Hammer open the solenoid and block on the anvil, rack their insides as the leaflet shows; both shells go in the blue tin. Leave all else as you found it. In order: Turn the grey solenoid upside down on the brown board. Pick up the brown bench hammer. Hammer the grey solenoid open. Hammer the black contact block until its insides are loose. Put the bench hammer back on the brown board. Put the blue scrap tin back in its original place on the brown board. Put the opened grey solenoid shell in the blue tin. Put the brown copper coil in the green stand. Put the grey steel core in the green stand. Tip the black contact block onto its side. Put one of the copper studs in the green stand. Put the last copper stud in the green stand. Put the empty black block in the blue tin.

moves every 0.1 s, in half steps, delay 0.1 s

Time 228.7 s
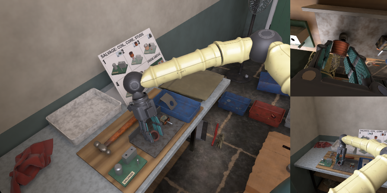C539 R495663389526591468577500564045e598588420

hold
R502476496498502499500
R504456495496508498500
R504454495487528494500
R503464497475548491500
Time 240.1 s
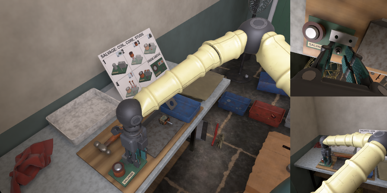C539 R479665362499600500563501578031e584575413

R547454567507500508500
R561480584507500510500
R567494596508500510500
R568496597510500511500
R567494594508500510500
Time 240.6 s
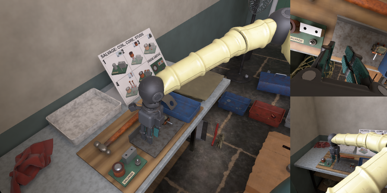C539 R494655384490599507562500578031e608570416

R565494593508500510500
R563496590508502510500
R558496581509502509500
R545496562508500506500e569516498
R529498542505500504500
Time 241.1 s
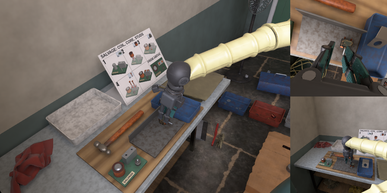C539 R511653408481597515563500578031e637573417

R514500522
hold
hold
hold
R501508498510500511500
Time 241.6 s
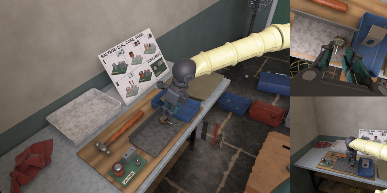C539 R514653412479597516563500578031e643575417

R503518497522502525500
R505522494528502535500e546514495
R506524492531502538500e545506492
R504528491529502537500e540526498
R504534491526502534500e536560507
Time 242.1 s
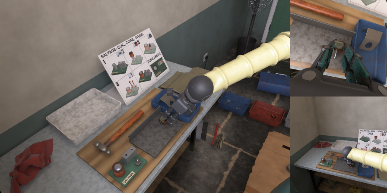C539 R515659411457582537564499577031e652577416

R504536495518500523500
R502532496508500512500
R499520497
R498508499502500501500
R500502500
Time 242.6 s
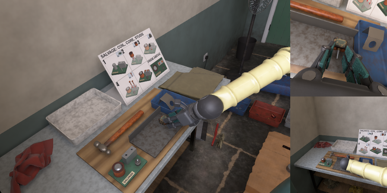C539 R515666410446571546565501576031e656588417

hold
R500500500500500500469
hold
hold
hold
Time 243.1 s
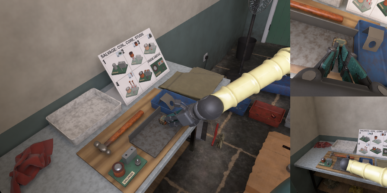C539 R516666410446570546565500576005e656588417

hold
hold
R496488498491500487500
R494476499478500475500e464436492
R487470499473500468500e457438494
R486470498471498463500e451450497
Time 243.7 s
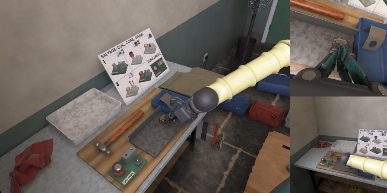C539 R515663410455581538565500576004e653582417

R485472500468498459500e435454499
R482476501463500455500e420462501
R478478501462500452500
R478480501460498451500
R478488501460498451500
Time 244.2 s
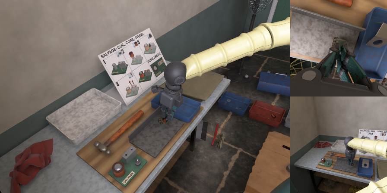C539 R510657410492599507564500577004e635571417

R478498501462498452500
R476504500462498452500
R476506500461498450500
R476506500463498450500
R478506499466498454500
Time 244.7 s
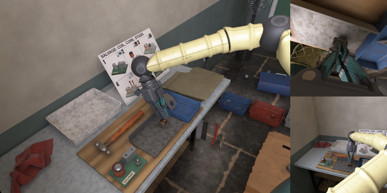C539 R505657411536589471563500578004e604576418

R483508499473498464500
R489510500482498477500
R494514499491500487500
R498518499
R500516500
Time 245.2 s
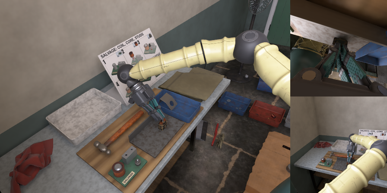C539 R501660411555571456562500578004e584586416

hold
hold
R501504498500500500516
hold
hold
